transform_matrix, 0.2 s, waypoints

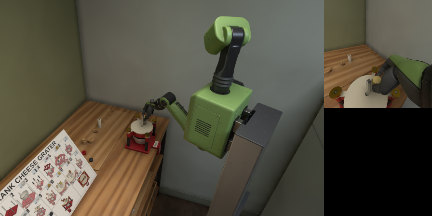R 509 -175 1032, 23 34 -91, 81 -58 -1, 14, tips 15 28 124, 15 68 125, 7 44 64, -10 42 57. Base. Camera -177 699 1849, 45 -70 -56, -80 -59 9
matrix: 0.533 0.813 0.234 0.509 0.739 -0.582 0.338 -0.175 0.411 -0.007 -0.911 1.032; gripper: 0.014; thumb: 0.015 0.028 0.124; index: 0.015 0.068 0.125; middle: 0.007 0.044 0.064; ring: -0.010 0.042 0.057
base: 0.000 0.000 0.000

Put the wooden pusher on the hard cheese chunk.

matrix: 0.533 0.814 0.233 0.509 0.739 -0.581 0.340 -0.176 0.412 -0.009 -0.911 1.030; gripper: 0.019; thumb: 0.015 0.024 0.124; index: 0.015 0.072 0.125; middle: 0.007 0.045 0.064; ring: -0.010 0.042 0.058
